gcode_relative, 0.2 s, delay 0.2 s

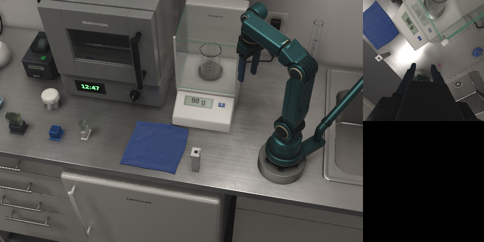R 198 3 251, 4 2 -100, 8 -100 -1, 40. Camera -591 707 1299, 55 -32 -77, -54 -84 -3

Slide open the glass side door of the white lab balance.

G91 G1 X9.7 Y-13.1 Z-1.3 A0.4 B-3.6 C7.1 S40.0
